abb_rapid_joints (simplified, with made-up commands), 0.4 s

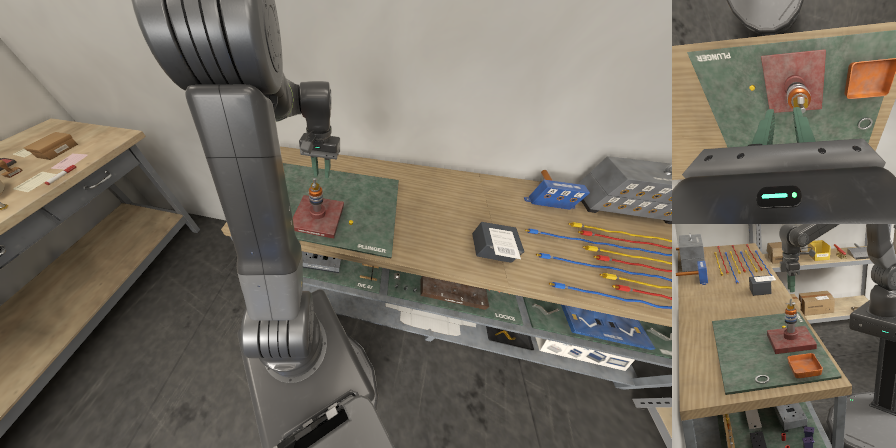R joints 27 27 86 0 68 14, 443 -266 252, 0 0 -100, 65 76 0, 26. Torso joints 532. Base. Camera -102 -36 708, 56 -29 -77, -46 -89 0
MoveAbsJ [26.6,26.5,86.0,-0.3,67.5,14.3], v10, fine, tool0;
g_MoveTo 26.2;
Set_torso [531.7];
Set_base [0.0,0.0,0.0];

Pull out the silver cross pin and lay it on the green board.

MoveAbsJ [23.0,27.8,86.7,-0.1,65.6,17.9], v100, fine, tool0;
Set_base [0.1,0.1,0.0];
